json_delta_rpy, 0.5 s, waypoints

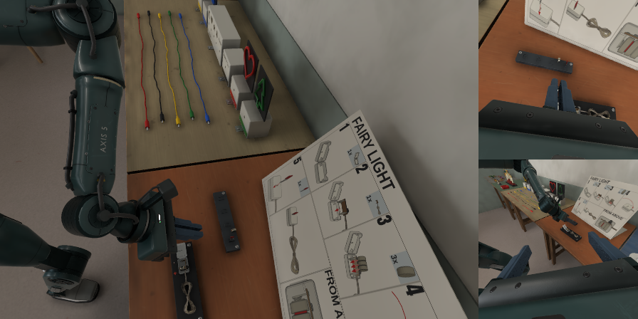R 373 -196 1070, 28 90 -35, 95 -22 21, 110. L 548 170 867, 66 29 -69, 40 -92 0, 4. Base. Camera 606 -29 1390, 0 61 -79, 98 15 12

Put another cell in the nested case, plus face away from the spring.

{"right": {"position": {"x": -0.1, "y": 0.1, "z": -0.2}}, "left": {"position": {"x": -15.2, "y": -54.5, "z": -6.7}, "rotation": {"roll": -0.7, "pitch": 1.1, "yaw": -0.1}, "grip": 0.00}}
